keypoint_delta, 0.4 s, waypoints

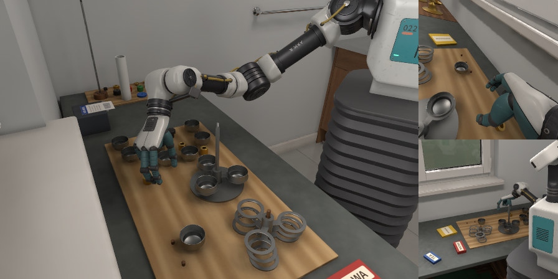R -112 450 586, 21 97 -16, -42 -6 -90, 66, tips 16 6 125, 23 87 125, 6 87 125, -10 40 66, -22 39 59. Base. Camera 1320, 0 52 85, 100 0 0

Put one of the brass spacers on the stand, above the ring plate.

R428537574534487446498481469t500499500i500500500m500500500r500500500l500500500 B500500500
